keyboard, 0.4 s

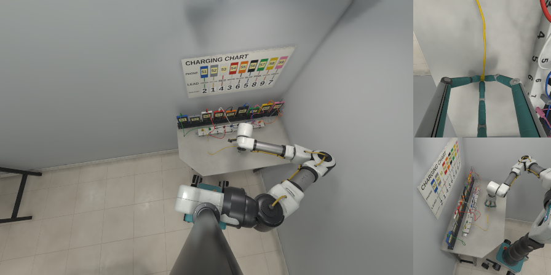R 244 1038 329, 15 99 1, 42 -8 91, 5, tips 0 -9 198, 8 6 199, -8 4 198. Base. Camera 1078, 0 93 36, 100 0 0

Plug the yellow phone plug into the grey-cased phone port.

> a5 r2 s1 q3 x5 thumb 0 -1 1 index 2 -1 1 middle -1 1 1
